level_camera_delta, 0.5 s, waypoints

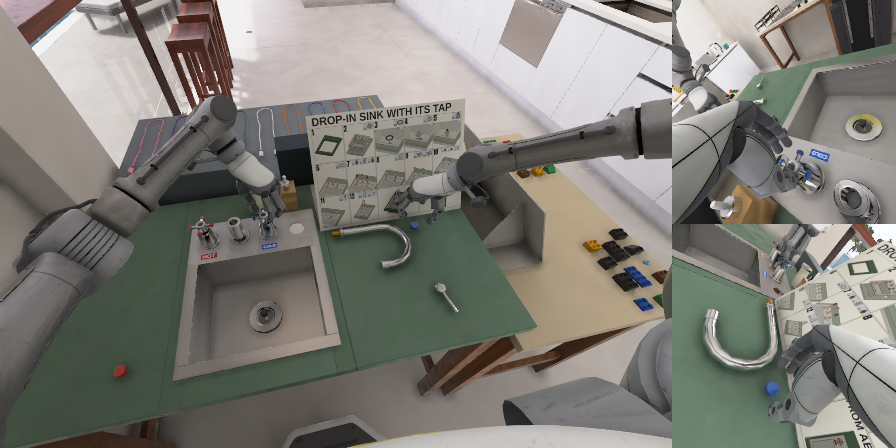R 218 600 521, 0 100 0, -95 0 31, 51, tips 13 17 134, 25 84 135, 7 85 135, -11 43 71. L -183 550 499, 1 100 -2, -89 2 46, 35, tips 14 -25 134, 26 -77 135, 7 -77 135, -11 -43 71. Base. Head -12 50. Camera 1496, 0 77 64, 100 0 0

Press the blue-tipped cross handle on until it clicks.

R500500500500500500501t500500500i500500500m500500500r500500499 L501522500500500500501t500501500i500500500m500500500r500500500 B500500500 E499499
